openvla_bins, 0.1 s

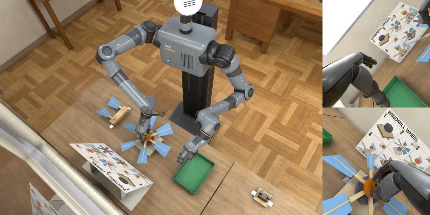R -91 164 1450, 9 54 84, -54 73 -41, 21, tips 17 28 124, 25 66 124, 6 66 124, -14 42 56. L 142 258 1278, -9 81 58, 78 -30 55, 96, tips 17 13 122, 29 -106 123, 6 -107 125, -13 -41 67. Base. Camera 1397, -10 -54 -83

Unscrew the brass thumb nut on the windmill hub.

128 127 128 125 108 96 17 128 128 128 128 128 128 128 128 128 128 128 128 128 128 128 128 128 128 255 128 128 128 128 128 128 128 128 128 128 128 128 128 128 128
